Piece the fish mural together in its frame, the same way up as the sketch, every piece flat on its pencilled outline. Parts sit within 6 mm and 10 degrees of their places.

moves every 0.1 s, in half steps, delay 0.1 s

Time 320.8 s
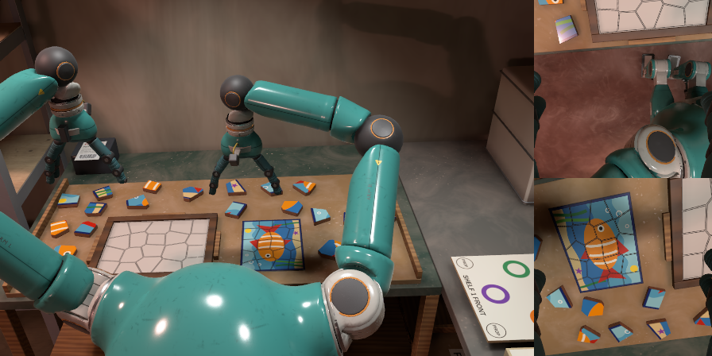C533 R478670501500600500401500512126t500425646i512574647m488574647e547627477 L399644478500600500599500489126t500575645i512426647m488426647e356617426

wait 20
R502500504502500500500
R503502512504502502500
R505504520506504504500
R508504529510506505500
R512504535514506505500e516498493
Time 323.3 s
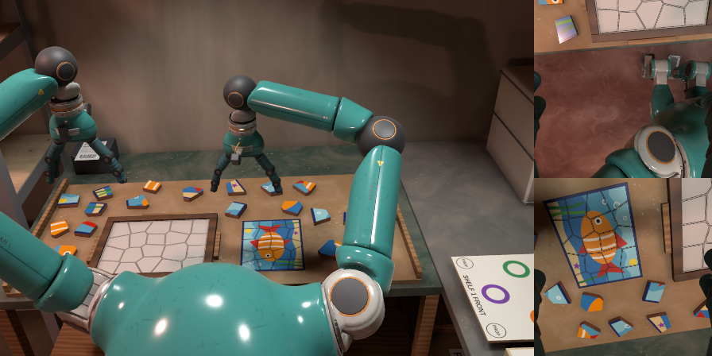C533 R479670505497600504401497515126t500425646i512574647m488574647e549628477 L399644478500600500599500489126t500575645i512426647m488426647e356617426

R514504543516508507500e519496491
R519504551520508507500e525500491
R525504559522508509500e529504492
R530502566524510509500e531504490
R536498570528510508500e533504488
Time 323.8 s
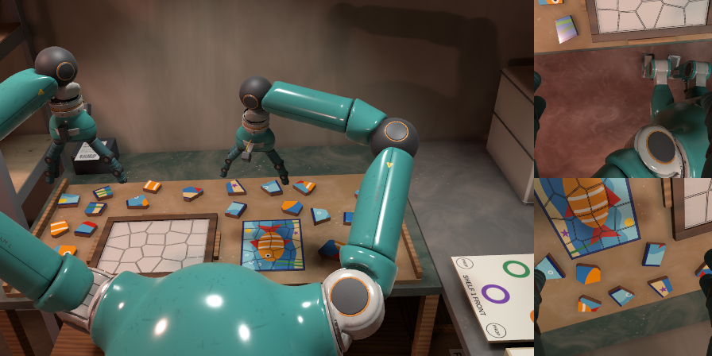C533 R485671521491597523403486522126t500425646i512574647m488574647e556628474 L399644478500600500599500489126t500575645i512426647m488426647e356618426

R542496574532508508500e537506486
R550494579534508508500e541506482
R558492581536508506500e543508480
R566486582538506506500e545510478
R574484580540504504500e549512475
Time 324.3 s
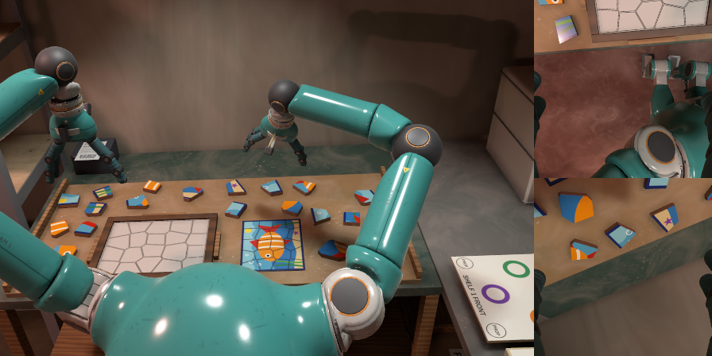C533 R499669544487584554406472521126t500425646i512574647m488574647e567630470 L399644478500600500599500489126t500575645i512426647m488426647e356618426

R582482577542502500500e550512471
R586478571542500498500e550514469
R589474563544498496500e552516465
R589474553544496494500e552518461
R590472543542494494500e550520459
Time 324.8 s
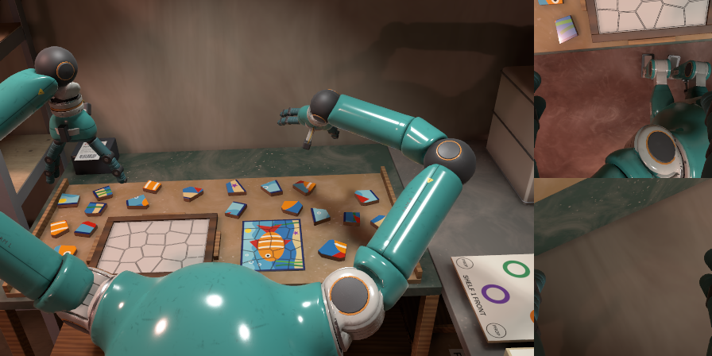C533 R523662563488556582406467508126t500425646i512574647m488574647e581634461 L399644478500600500599500489126t500575645i512426647m488426647e356617426

R585470529540490494500e549520455
R579470516540488494500e549522451
R570472504536486496500e545522450
R562478493534482496500e543524448
R553480485532478492500e539526450
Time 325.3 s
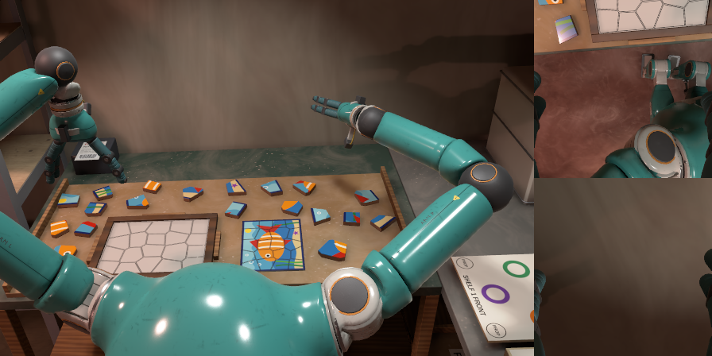C533 R544654567478524595405473484126t500425646i512574647m488574647e594640447 L399644478500600500599500489126t500575645i512426647m488426647e356617426

R539482480531474486500e530524458
R525482481533470476500
R513480485538466464500
R501474488542466456500
R495474488547466450500e504514504
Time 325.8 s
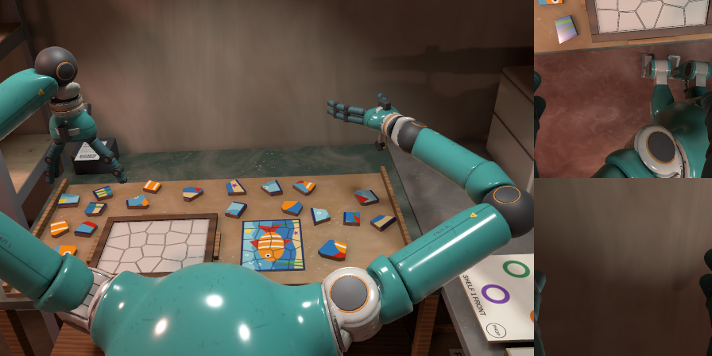C533 R549648562453501588412510453126t500425646i512574647m488574647e600646440 L399644478500600500599500489126t500575645i512426647m488426647e356617426

R493476486553466447500e499510510
R493478482559466445500
R495486476561468445500
R498494468563470447500
R502502460563470449500
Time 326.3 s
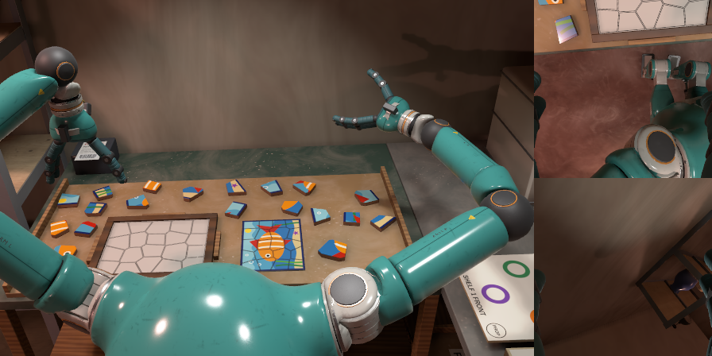C533 R547643556425489566450574456126t500425646i512574647m488574647e600650443 L399644478500600500599500489126t500575645i512426647m488426647e356618426

R508510454567470452500
R515518449569468456500
R521526445568468460500
R525532439568468464500
R530538434568468468500
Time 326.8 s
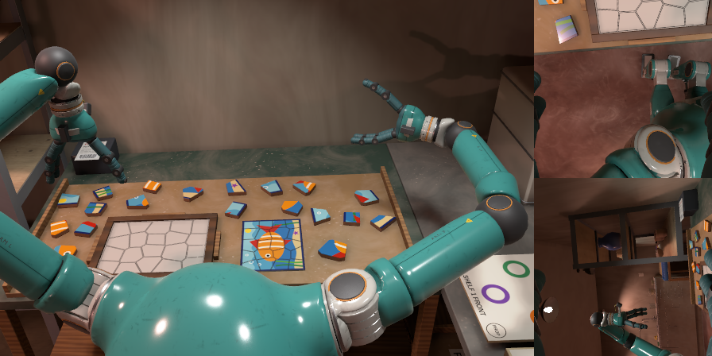C533 R552648540406491533493599508126t500425646i512574647m488574647e600656446 L399644478500600500599500489126t500575645i512426647m488426647e356618426

R536542430568468472500
R542544428565466478500
R548548427561464481500
R550556425555462481500
R548566436535464474500e495526522
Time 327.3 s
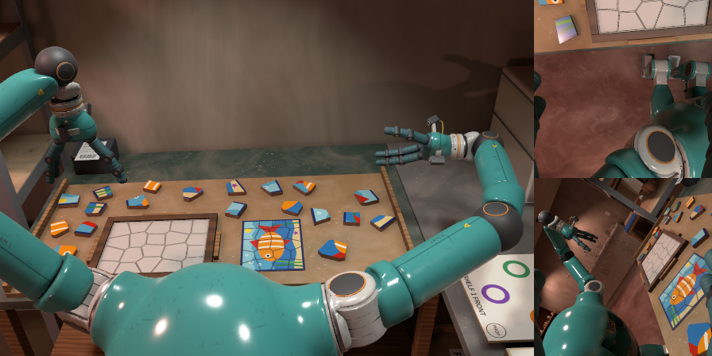C533 R564662519400502499501578563126t500425646i512574647m488574647e600661449 L399644478500600500599500489126t500575645i512426647m488426647e356618426

R534572466502474462500e486518529
R516568503471492452500e482506535
R503556526455508449500e480498537
R502548536451520449500e478494535
R508544540451528451500e476494535 Le504504500
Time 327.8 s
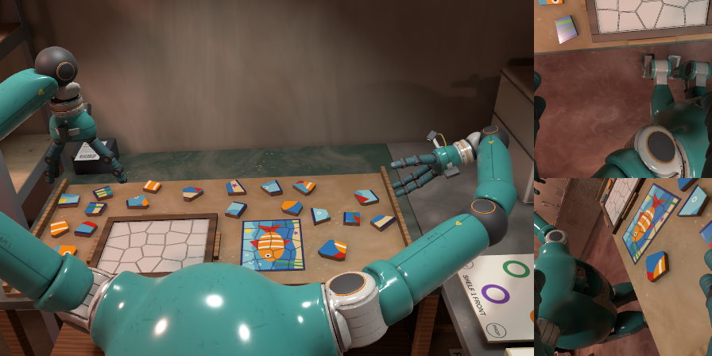C533 R570680519409540488532585543126t500425646i512574647m488574647e595664457 L399644478500600500599500489126t500575645i512426647m488426647e357618426

R512538541455532451500e474492533 Le502500500
R516532539458534454500e476488529
R520530537460538456500e474488529
R522526535466540458500e479488525
R524520533468542460500e477490521
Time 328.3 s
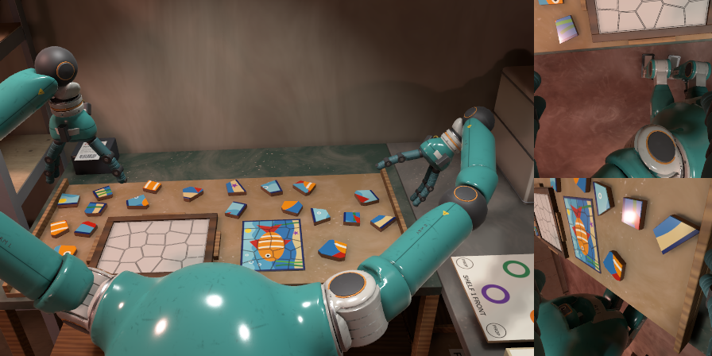C533 R575690530431572493572569492126t500425646i512574647m488574647e588661466 L399644478500600500599500489126t500575645i512426647m488426647e357617426

R526514531472544462500e479492523
R527510527476544465500
R527508525480542467500
R527502521482542469500
R527500519484542471500e479492519
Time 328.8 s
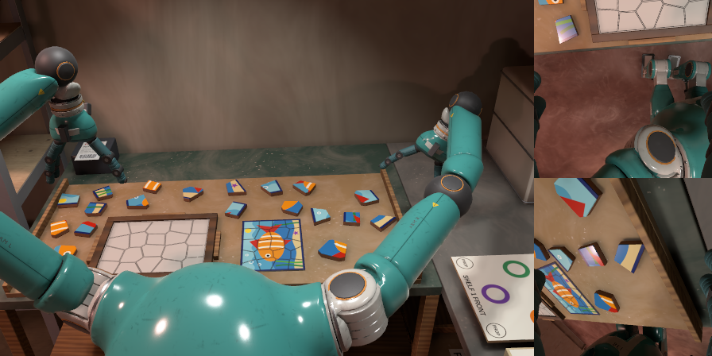C533 R583693537457590498577536448126t500425646i512574647m488574647e582657471 L399644478500600500599500489126t500575645i512426647m488426647e356617426

R527498517485540473500e477498517
R525496517489538475500
R523492515491536475500
R521494511491534477500
R520492509495530480500
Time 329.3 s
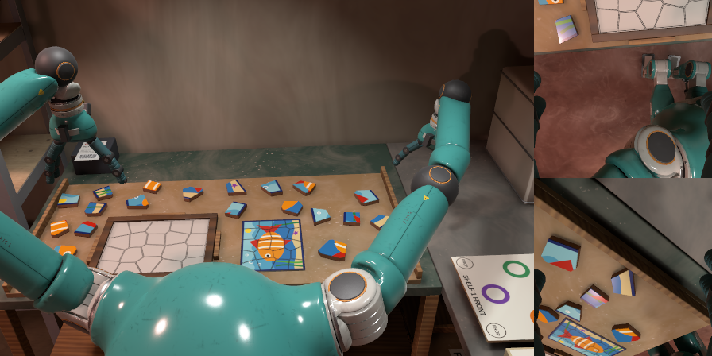C533 R590691542479598500559512420126t500425646i512574647m488574647e576654475 L399644478500600500599500489126t500575645i512426647m488426647e356617426

R520492507497528482500
R518490507497526484500e483494513
R514490507497524486500e481498511
R512492505499520488500e489498509
R512492503499516490500e490496505
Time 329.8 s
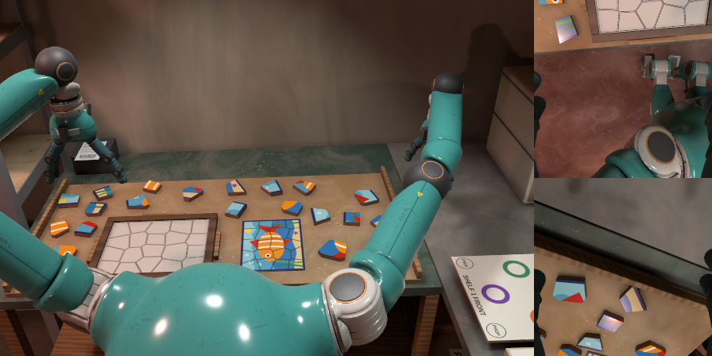C533 R595689543494600500539503408126t500425646i512574647m488574647e573653477 L399644478500600500599500489126t500575645i512426647m488426647e357618426

R508494502498514492500
R506494502500512492500
R506498502500508494500
R504498502500504498500
hold
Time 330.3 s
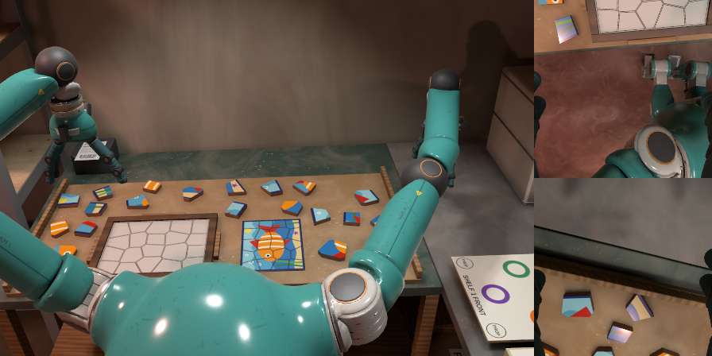C533 R597688544500600500530500405126t500425646i512574647m488574647e571652477 L399644478500600500599500489126t500575645i512426647m488426647e356617426

hold
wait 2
L498500502
L492498508502498496500
L483498515504496492500
R500500500 L475498523505494488500
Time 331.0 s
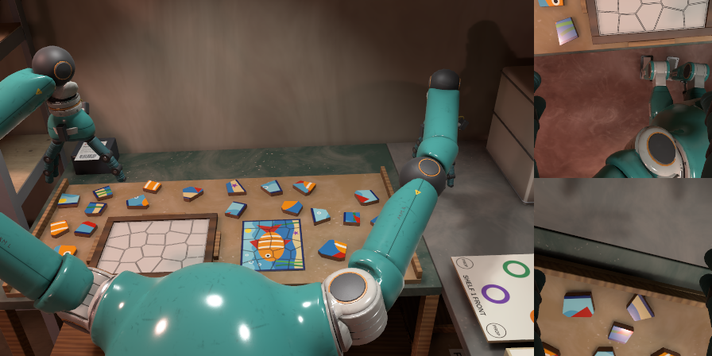C533 R597688544500600500530500405126t500425646i512574647m488574647e571652477 L397643479503600502599497490126t500575645i512426647m488426647e355619427

L466496530505492484500
L460498538507490482500
L456504544507488480500
L449510551505486478500
L447516559505486476500
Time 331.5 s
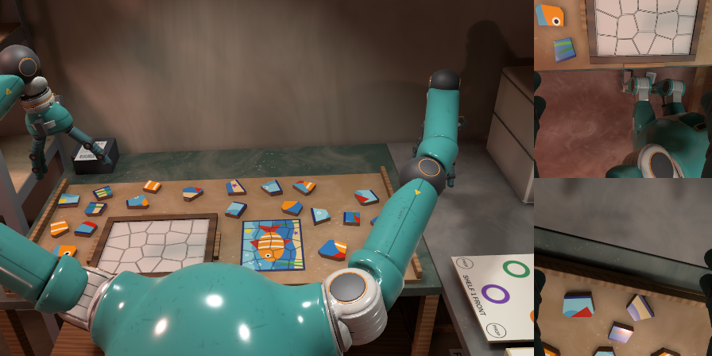C533 R597688544499600500530501405126t500425646i512574647m488574647e571652478 L386644491521597508598479500126t500575645i512426647m488426647e346630432

L446524567503486474500
L450536575501486476500e473566553
L457546584499486478500e481568563
R500500500 L469556590495488478500
L483564593493488482500e502566578
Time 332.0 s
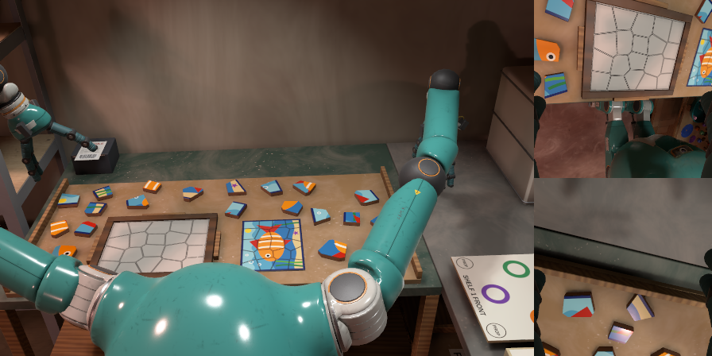C533 R597688544500600500530500405126t500425646i512574647m488574647e571652477 L375655513542590512589457512126t500575645i512426647m488426647e339648448

L497572596491490485500e512560581
L517572597489492489500e525552586
L535578598486494493500e537546588
L553576595486498497500e551540591
L565570588488500503500e561528587
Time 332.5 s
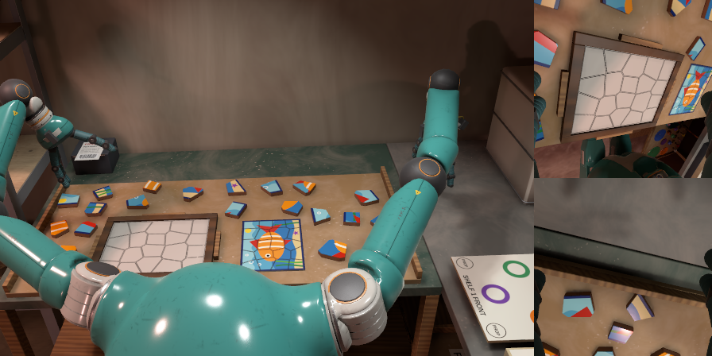C533 R597688544500600500530501405126t500425646i512574647m488574647e572652477 L382675539550587503584451523126t500575645i512426647m488426647e348663473

L578562582487500509500e570516584
L586552573489502513500e578506574
L591546563493504518500e582502569
L591536553495504522500e585492559
L588524545497504524500
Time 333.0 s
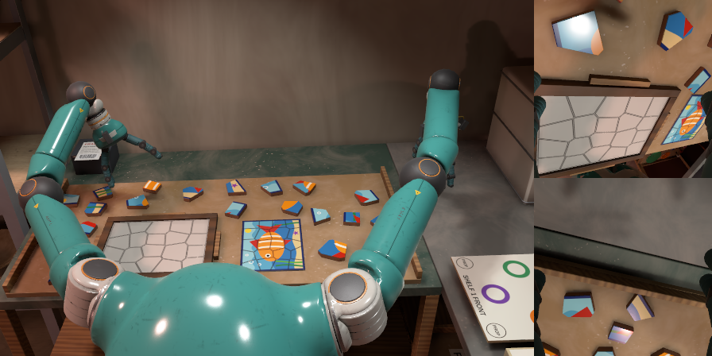C533 R597688544500600500530500405126t500425646i512574647m488574647e571652477 L405689558537593493591466524126t500575645i512426647m488426647e370664494

L582514539501504524500
L576508530503504524500
L569500524505504524500
L559494519507502524500
L549492517507502522500
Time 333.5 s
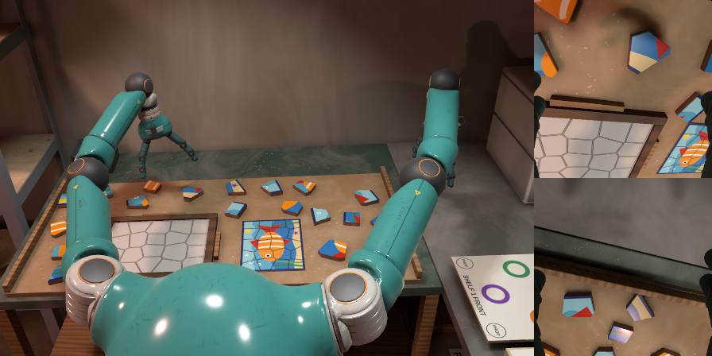C533 R597688544500600500530500405126t500425646i512574647m488574647e571652477 L425690566514599495597488521126t500575645i512426647m488426647e393659503

L541490512507502518500
L534488508505502514500
L526490507505500510500
L516494505504500508500
L508498502
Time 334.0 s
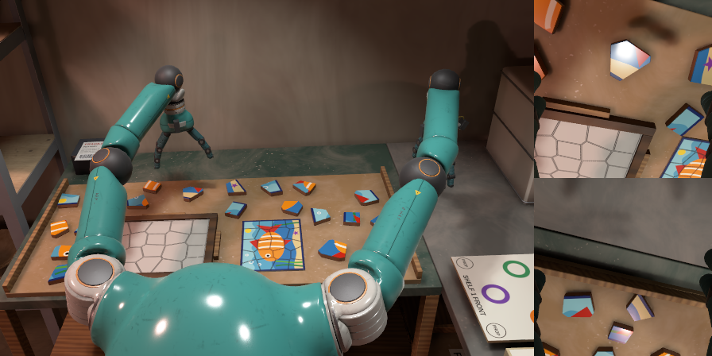C533 R597688544500600500530500405126t500425646i512574647m488574647e571652477 L433688569500600500598500519126t500575645i512426647m488426647e404655504

hold
L500498500
hold
hold
R496500500498500498500 L500502500t500494500i500506500m500506500
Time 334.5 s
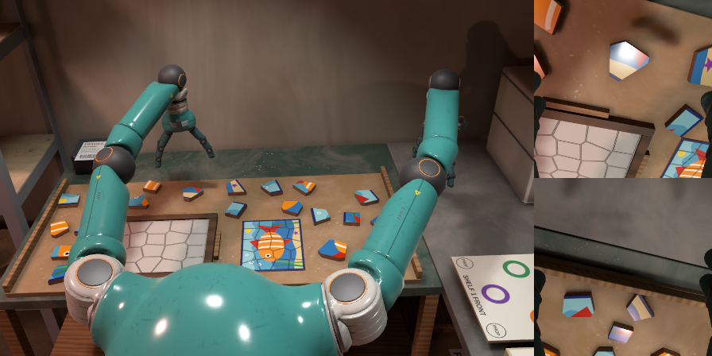C533 R597688544500600500530500405126t500425646i512574647m488574647e571652477 L433688569500600500598500519126t500575645i512426647m488426647e405655504

R490500497 L500504500502500500500t500488500i500512500m500512500
R476500495 L500508500t500489500i500512500m500512500
R462500490 L502512500t500490500i500511500m500511500
R453500487 L504516500t500493500i500511500m500511500
R449498487 L502518500t500494500i500511500m500511500
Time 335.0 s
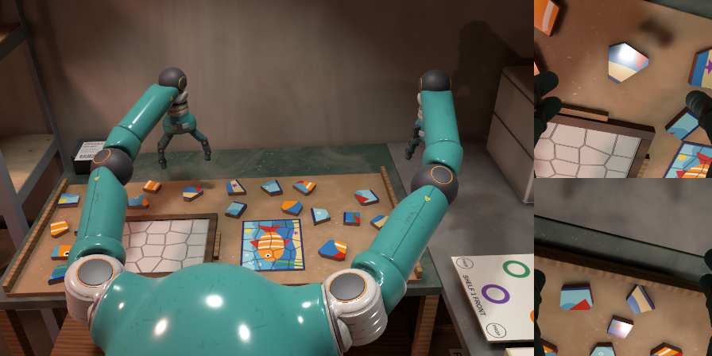C533 R589688542501600499530499405126t500425646i512574647m488574647e579655473 L434690569500600501598500519099t500560646i512443647m488443647e403657504

R447498487502500502500e525498477 L502520500t500495500i500511500m500511500e492506502
R449500487e521490477 L502522500t500494499i500511497m500511497e490504501
R451500485e515490483 L502522500t500493499i500510494m500510494
R451500487e509490486 L502524500t500492499i500505496m500505496
R458500490e504490492 L502526502t500491498i500503497m500503497
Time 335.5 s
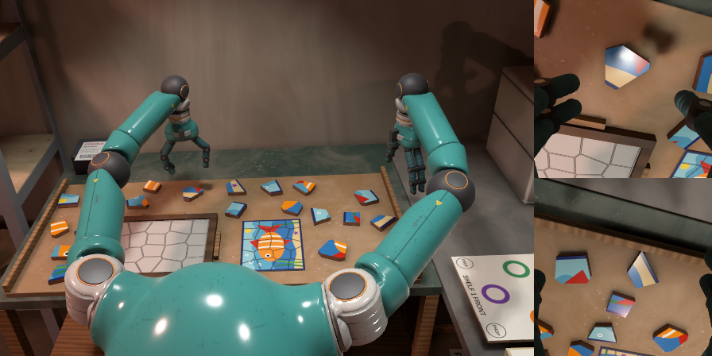C533 R575688538501600500530500405126t500425646i512574647m488574647e584654468 L434696569500600501598500519073t500550645i512459642m488459642e401659504

R470500492e502494496 L502524502t500491495
R484500495e502496496 L502520500500502500500t500499501i500504499m500504499
L502524500t500499498i500500499m500500499
L502522500t500498497
R500500502 L502518500
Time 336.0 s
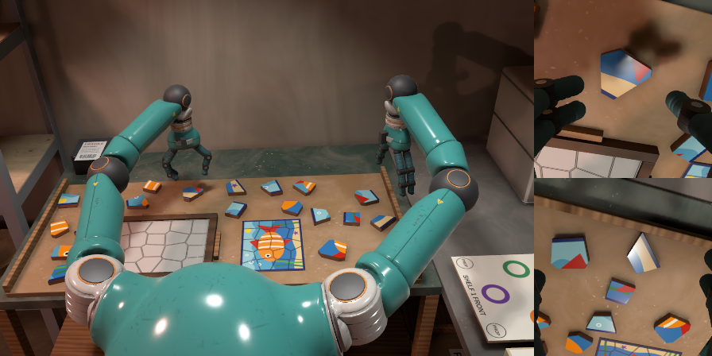C533 R571688537501600500530500405126t500425646i512574647m488574647e584653467 L435703569500600500598500518064t500543642i512461641m488461641e400662505

L502514500i500499500m500499500
L502512500
L502510500
L500506500
hold
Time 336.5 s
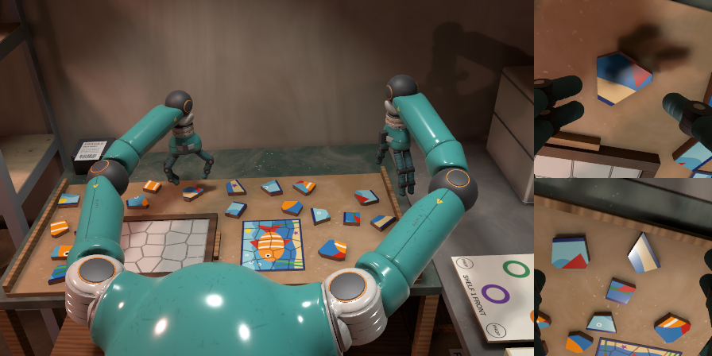C533 R571688537500600500530500405126t500425646i512574647m488574647e584653467 L435706569500600500598500518063t500541640i512460641m488460641e399664505

hold
hold
L502514502
L504526502
L504532502
L502530502
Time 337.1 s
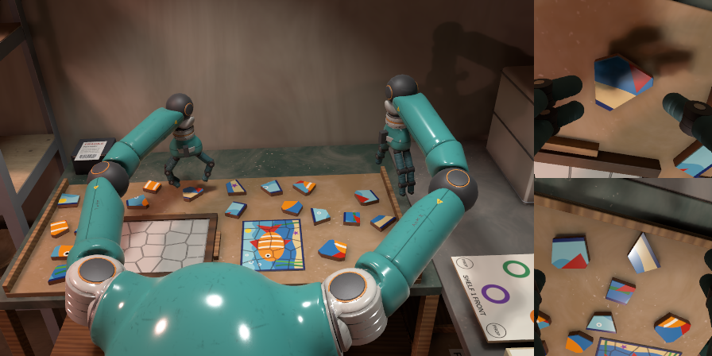C533 R571688537500600500530500405126t500425646i512574647m488574647e584653467 L436710569500600500598500518063t500541640i512460641m488460641e399666505

L502528500
L500526498
L500522500
L500522500t500498498i500504495m500504495
L500518500t500495493i500505493m500505493
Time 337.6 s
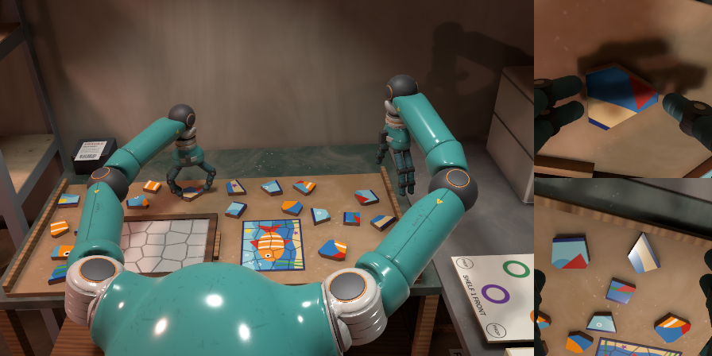C533 R571688537500600500530500405126t500425646i512574647m488574647e584653467 L436717570500600500598500518063t500541640i512461641m488461641e398670505

L500512500i500505493m500505493
Lt500497498i500500501m500499500
L500500500t500496504i500503502m500503502
Lt500491503i500507501m500507501
Lt500487500i500511498m500511499
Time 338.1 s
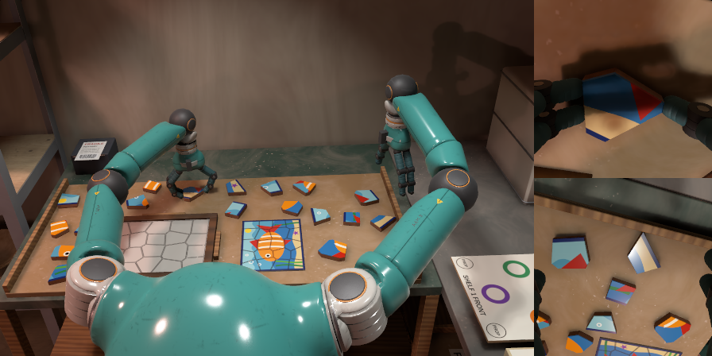C533 R571688537500600500530500405126t500425646i512574647m488574647e584653467 L436719570500600500598499518056t500538637i512464637m488464636e398671505

L498498500t500486498
L498492500t500485495i500511496m500510496
L500480500t500485494i500510496
L502470496
L505466482500498502500
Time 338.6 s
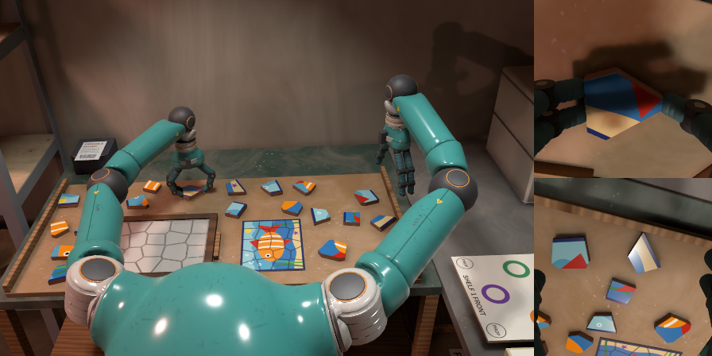C533 R571688537500600500530500405126t500425646i512574647m488574647e584653467 L436716570500600500598499518054t500537638i512466636m488466635e398669505

L508468462500494502500
L514478433500492500500
L519492407500490500500
L524498391498488500500
L529500377498486500500e445490479
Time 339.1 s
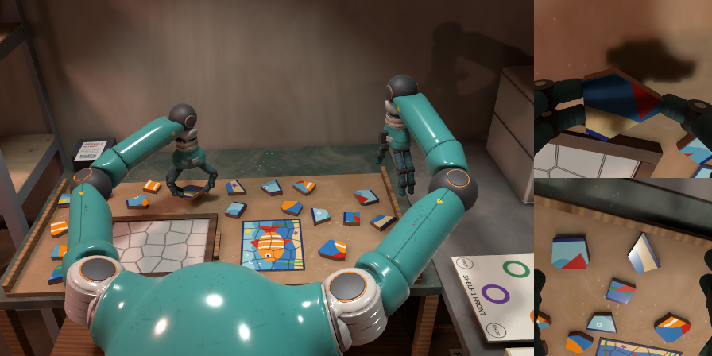C533 R571688537500600500530500405126t500425646i512574647m488574647e584653467 L440710552500600501597500525054t500536637i512465635m488465635e384669501

L529500369498486500500e453484479
L529500367498486500500
L529500369498486498500
L529500371496486500500
L531500371496486500500
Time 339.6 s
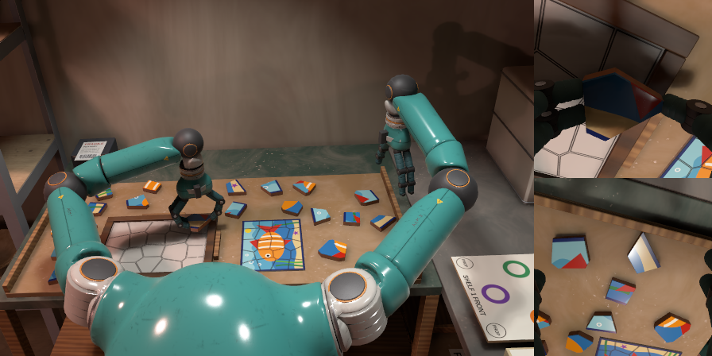C533 R571688537500600500530500405126t500425646i512574647m488574647e584653467 L447710517500600502593500537054t500536637i512465635m488465635e376666497

L531500371498486500500
L526500391498488500500e520488509
L520500419498492500500e524486509
L513500451496494500500
L507498480
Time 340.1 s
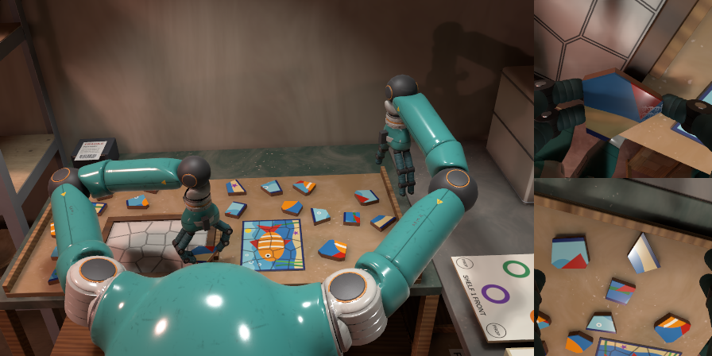C533 R571688537500600500530500405126t500425646i512574647m488574647e584653467 L454711488499600501588500547054t500536637i512465635m488465635e380664499

L502500496
hold
L500500500
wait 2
B500502500
B501508501
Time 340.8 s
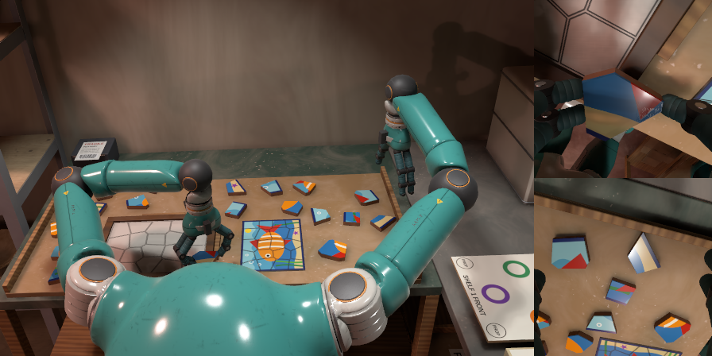C533 R571688537500600500530500405126t500425646i512574647m488574647e584653467 L454711487500600500588500547054t500536637i512465635m488465635e380664499

B502515503
B503521504
B504526504
B504530505
B504533506
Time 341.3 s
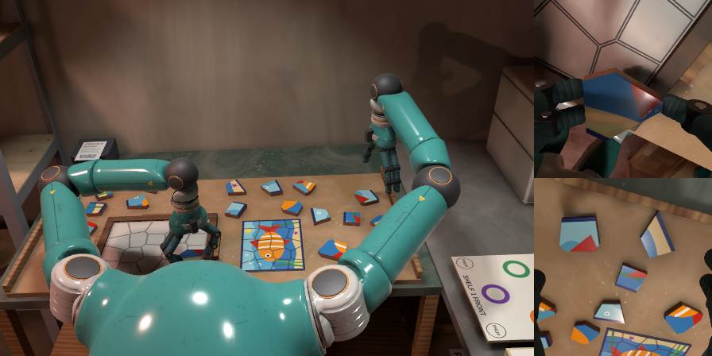C533 R559688541500600500531500405126t500425646i512574647m488574647e571653472 L443710489500600500588500548054t500536637i512465635m488465635e367664501

B504534506
B504532505
B504529505
B503526504
B503521504
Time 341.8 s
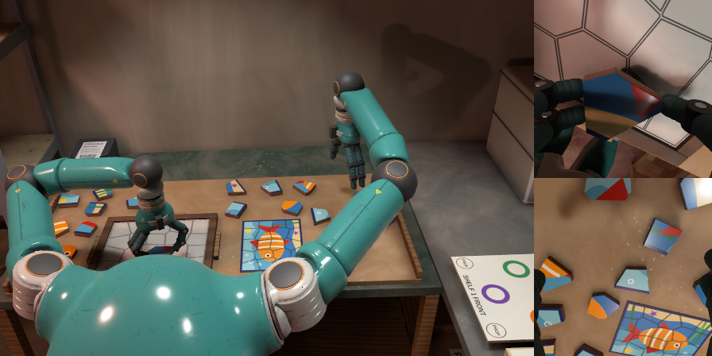C533 R538688547501600500533500406126t500425646i512574647m488574647e552653478 L423711493500600500586500550054t500536637i512465635m488465635e348664503

B502515503
B501508501
hold
hold
hold
